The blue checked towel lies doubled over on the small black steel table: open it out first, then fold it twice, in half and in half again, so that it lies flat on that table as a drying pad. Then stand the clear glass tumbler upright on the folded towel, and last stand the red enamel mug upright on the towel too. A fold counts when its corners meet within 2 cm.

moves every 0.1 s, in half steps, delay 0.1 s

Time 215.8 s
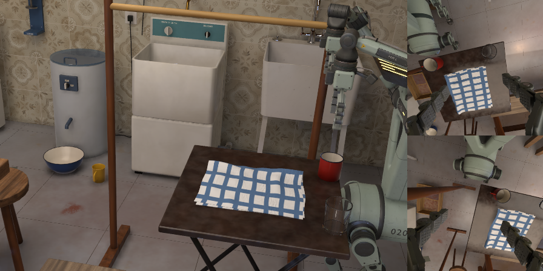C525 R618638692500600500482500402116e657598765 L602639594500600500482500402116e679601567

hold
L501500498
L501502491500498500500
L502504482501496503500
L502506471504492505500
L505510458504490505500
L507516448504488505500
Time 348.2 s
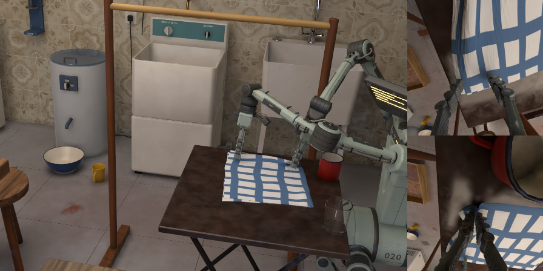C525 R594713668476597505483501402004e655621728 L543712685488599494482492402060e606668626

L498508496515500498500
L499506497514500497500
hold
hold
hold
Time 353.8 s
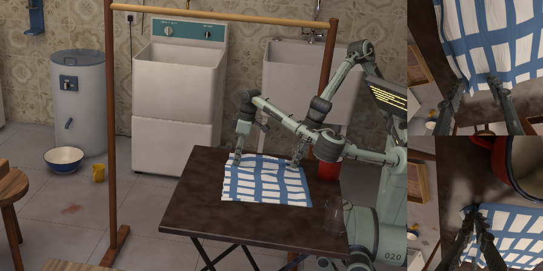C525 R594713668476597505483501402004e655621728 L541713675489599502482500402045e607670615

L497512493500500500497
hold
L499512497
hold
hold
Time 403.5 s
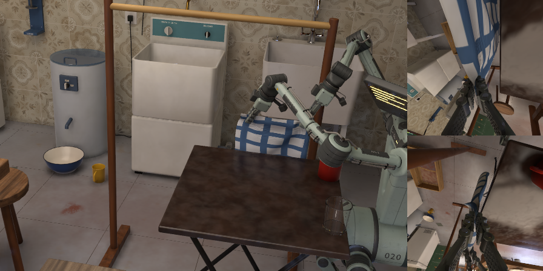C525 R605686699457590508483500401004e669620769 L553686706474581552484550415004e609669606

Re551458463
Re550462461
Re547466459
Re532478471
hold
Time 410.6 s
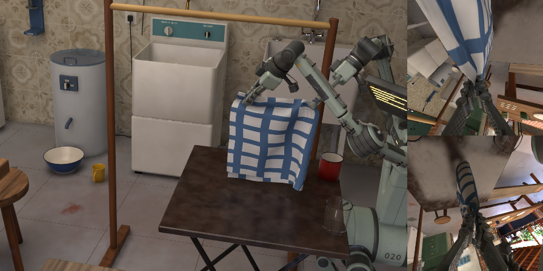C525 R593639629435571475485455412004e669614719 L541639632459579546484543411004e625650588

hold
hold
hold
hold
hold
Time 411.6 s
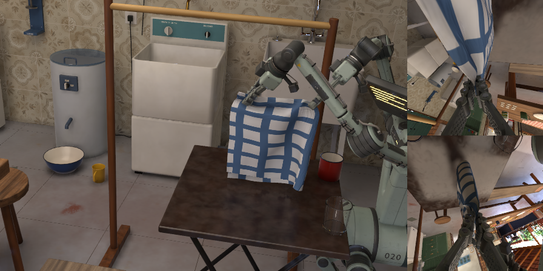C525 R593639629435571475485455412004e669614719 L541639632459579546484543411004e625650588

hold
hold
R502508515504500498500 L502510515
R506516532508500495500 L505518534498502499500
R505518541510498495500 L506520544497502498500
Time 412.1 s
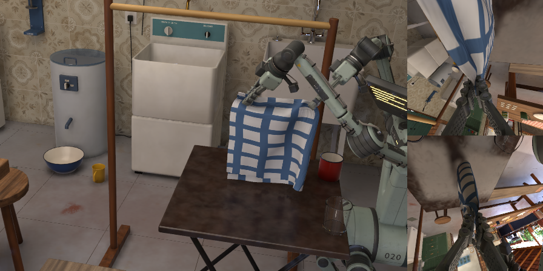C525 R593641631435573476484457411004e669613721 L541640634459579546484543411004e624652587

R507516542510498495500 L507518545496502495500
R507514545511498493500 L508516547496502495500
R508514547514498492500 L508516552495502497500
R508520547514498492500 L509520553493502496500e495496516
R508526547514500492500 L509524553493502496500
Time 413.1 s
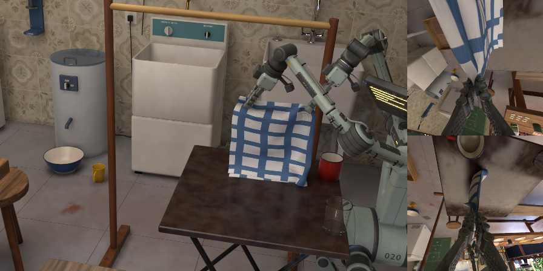C525 R598655656447584493483482403004e668613736 L546654662466586538484535408004e618654596

R506548536511500490500 L506548539493502496500
R506548536510500492500 L508548540492504495500e490506515
R506546536509500494500 L506546539493504493500
R504540531509500494500 L505540534493502496500
R504534524508500495500e499502506 L505534526495502497500
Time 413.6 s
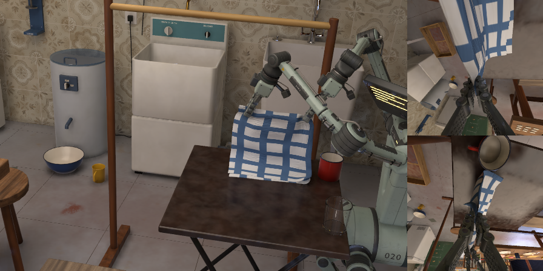C525 R599668666453588501483492402004e666614742 L547667673471590533483529406004e615656600

R503518514505500496500e503500502 L503518514
hold
L500498500
hold
hold
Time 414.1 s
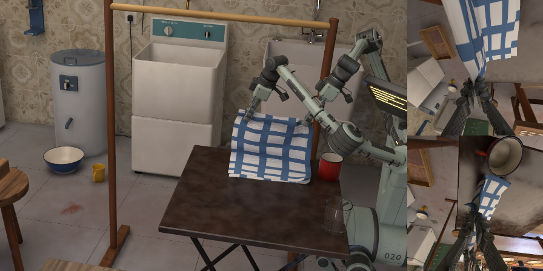C525 R599671669455589504483495402004e666614742 L548671676473591532483528406004e614657601

hold
L500500500
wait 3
R497486486495500504500 L497486486496498502500
R495472474490500505500 L496470472492498505500
R496462465487500506500 L496460465492500505500
R494460464487500506500 L494460464492500505500
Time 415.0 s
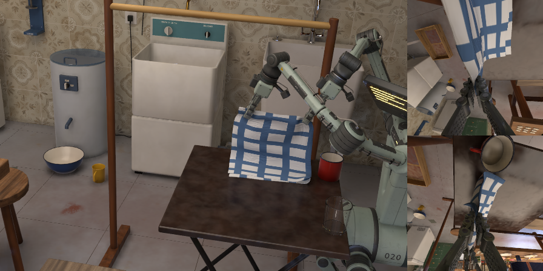C525 R599666664452588498483488402004e666614741 L547665671470591528483524404004e616654601

R494460464486500508500 L493460462491498506500
R495460466486500508500 L494460464491498506500
R495464471486502508500 L495464466491498506500
R496468472487502506500 L495470471492500505500
R496470476489500507500e510494492 L495470474494500506500e512478500
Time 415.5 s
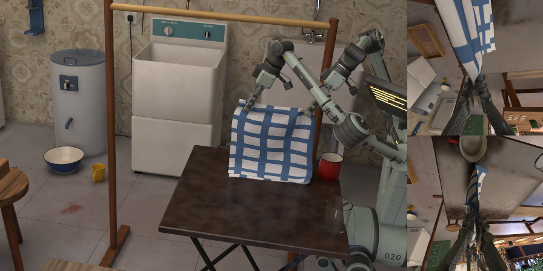C525 R597655655447584487483475405004e667613739 L545655661465591521482516403004e618649602

R495470478489500507500 L497468475494498506500
R496468476487500506500 L497468475492498505500
R498470477487502506500 L496472476491500506500
R498474480490502505500 L495474478494500506500
R499476483492500505500 L498476480495500504500
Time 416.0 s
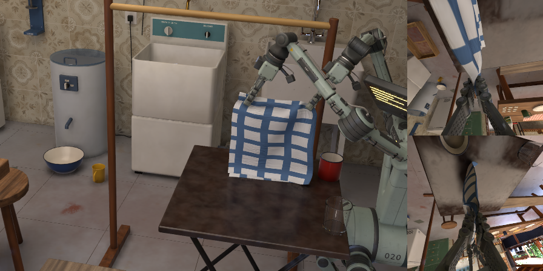C525 R596647649442579479484464408004e669612737 L544647654460590515482509402004e621644603

R498486492493500503500 L499486490
hold
hold
hold
hold
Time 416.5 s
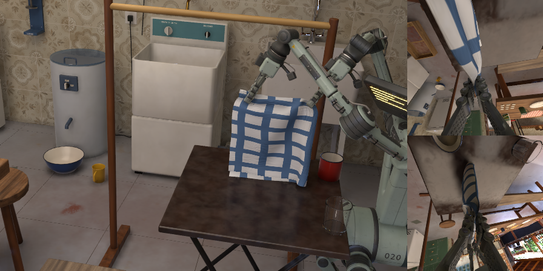C525 R596645648441577477484461409004e669612737 L544645653459590514482507402004e621643603

hold
hold
hold
R499500494 L498500492497500501500
R498498487 L496498483
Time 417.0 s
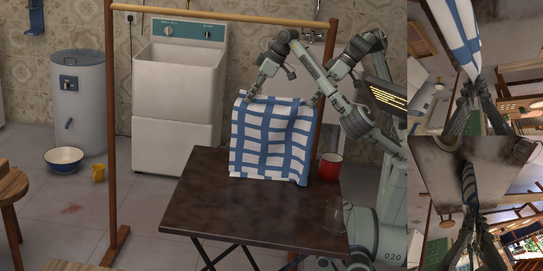C525 R596645647441577477484461409004e669612737 L544645652459590513482506402004e621643603

R498498485497500501500 L496496481
R496498488 L496498483497500501500
R497498493 L498498492
hold
hold
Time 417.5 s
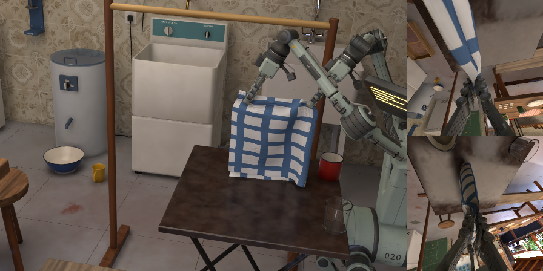C525 R595645645441577476484460410004e668613735 L543645649459590512482505402004e622643603

hold
hold
hold
hold
hold
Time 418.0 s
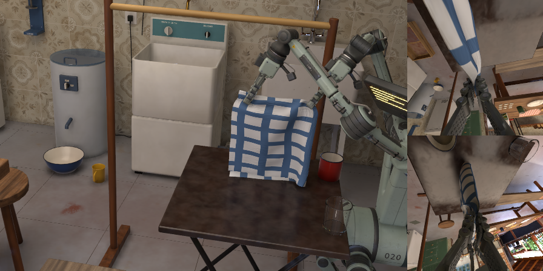C525 R595645645441577476484460410004e668613735 L543645649459590512482505402004e622643603

hold
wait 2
R502490501 L502492501504500500500
R502482501502500501500 L501482503506500501500
R502478501 L501478503506500501500
R501480503503502502500 L502480504506500501500
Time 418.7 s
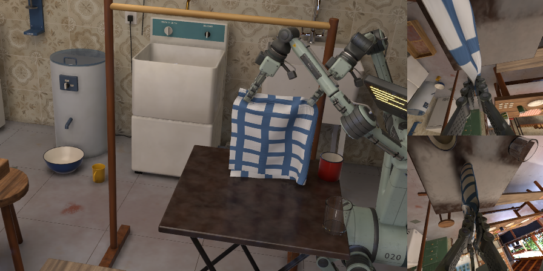C525 R596642645440577477484461409004e669612734 L543642649459590515482508402004e622642603

R499488502 L502488501504500500500
hold
hold
hold
hold
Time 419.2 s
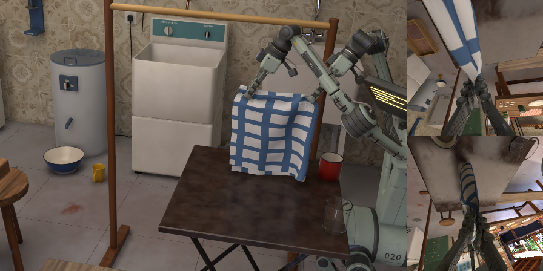C525 R596640645440577478484462409004e669612733 L544640650458589517482510402004e622642604

hold
hold
hold
hold
hold
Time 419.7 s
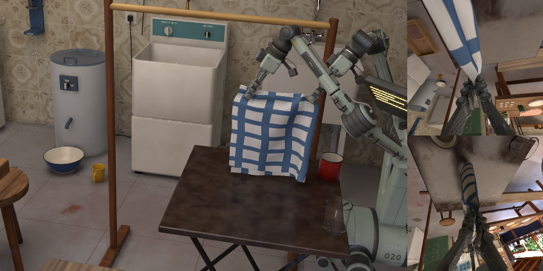C525 R596640645440577478484461409004e669612733 L544640650458589517482510402004e622642604

R497498482496500502500 L497498482509500501500
R494498464495500504500e504498472 L493498462519498500500
R494500454497502505500 L491498450524498499500
R494498456495502504500 L492498453524500499500
R494498456495502504500 L492498453523500500500e510518457
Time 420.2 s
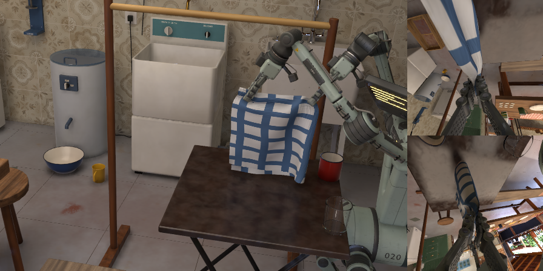C525 R594640636437574476484458411004e669612726 L542640640459586531483526405004e623646595

R491498457495502504500 L492498453523498500500
R494498464495500504500 L495498459519498500500
R496498476495500504500 L495498474514500500500
R498498487 L498500487507500500500
L500500496
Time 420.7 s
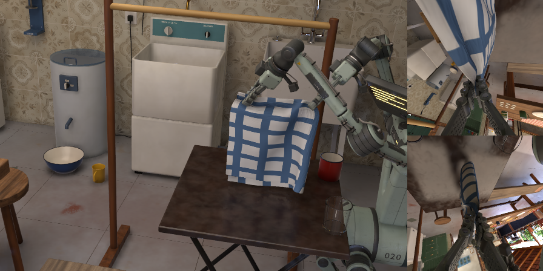C525 R593639628435571475485455412004e669614719 L541639631458580544484541410004e625650588

hold
hold
hold
Re511496493
Re527490486
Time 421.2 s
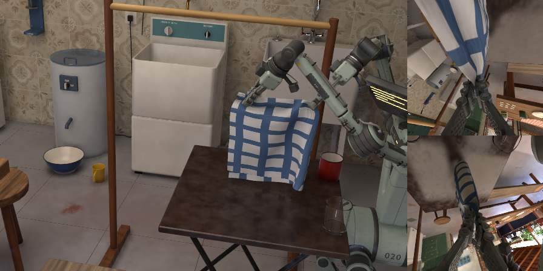C525 R593640628435571475485455412004e670614718 L541639631458580543484540410004e625650588

Re538486481
Re540486478
R500500500e538488477
Re527492484
hold
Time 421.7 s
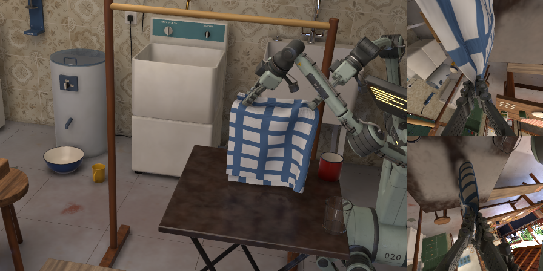C525 R593639628435571474485454412004e679611713 L541639631458580543484540410004e625650588

hold
hold
R502514513504500498500e492498514 L502514513501500498500
R504530524507498497500e482498529 L503528525499502497500
R504536531509498494500e476502535 L503536533498502496500
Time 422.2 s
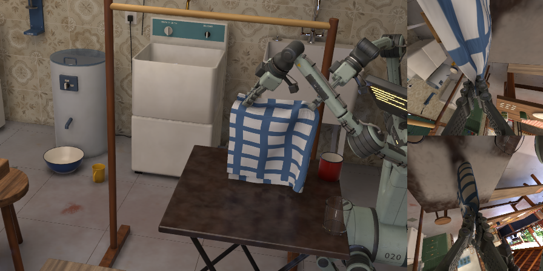C525 R593643631436573476485457411004e678610716 L541642634459580543484540410004e624651587

R507534535510498492500e472506534 L506536536496502495500
R506536539512498491500e465508537 L507538542492504495500
R504540543514498490500e459512540 L507542549490504494500
R505546545515498488500e461514537 L506548551490502494500
R506554546516496486500 L508552552490502494500
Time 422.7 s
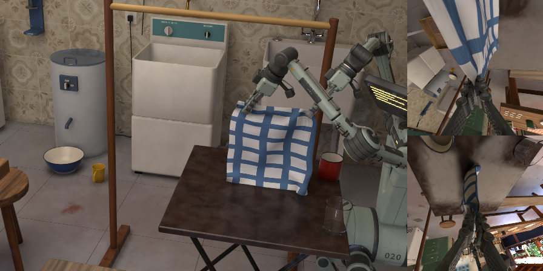C525 R595654642443581484483469406004e668613727 L543654646464585538484534407004e622655589

R507558549516496486500 L510556556487504494500
R508560552516498486500 L509558557487504494500
R509560550515498488500 L509560557488502493500
R508560552515498488500 L509562557488502493500e485504528
R508560555512500489500 L511562558488502493500
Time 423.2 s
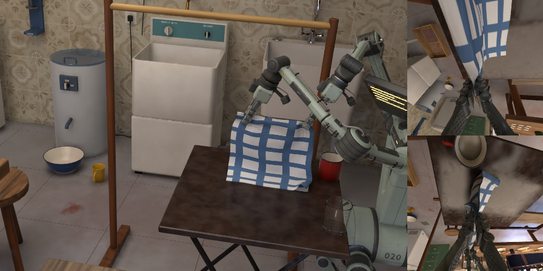C525 R597670656454588494483485403004e664615735 L545670662471591528483524404004e617657595

R509558553509500489500e494504529 L511560558488502493500
R509558553509500489500 L509560557488502493500
R509558553510500487500 L510560556488502493500
R507554549509498489500 L509556553490502494500
R507550545508500491500 L508550547492502495500
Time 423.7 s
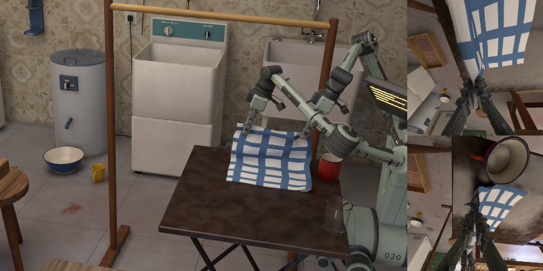C525 R599687670463593502483495402004e661617744 L548687678477596518483514402004e612660606

R509544539504500493500e496506521 L507546542492502495500
R507540535503500495500e498504522 L506544539492500495500
R506538536503500495500e495506523 L506542539492500495500
R507540535501500494500e495508523 L507542538492500495500
R506536532501500494500 L507538535492500495500
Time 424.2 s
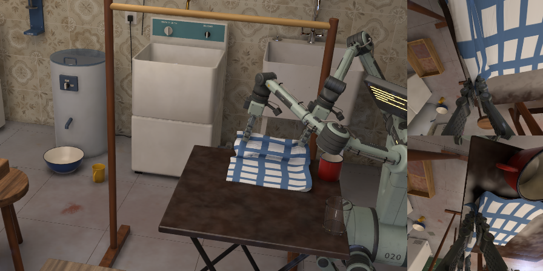C525 R601698680468595504483499401004e660619750 L550699689483598509483506402004e608663617

R506528528503500495500 L505532529493502496500
R505516515 L504518517
R502506504
L500498500500500500500
hold
